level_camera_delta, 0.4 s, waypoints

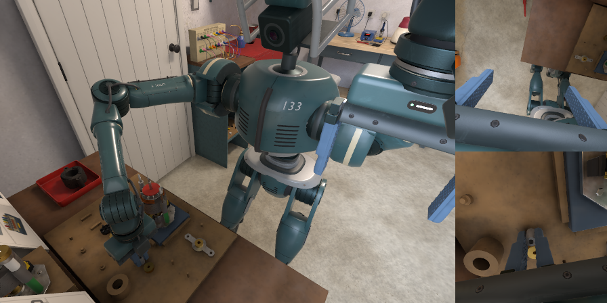R -220 607 323, 0 100 0, 58 0 81, 13. L 170 192 192, 0 100 0, -82 0 57, 110. Base. Camera 640, 1 61 79, 100 -1 0

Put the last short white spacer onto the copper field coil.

R501354505500500500487 L500500500 B500500500
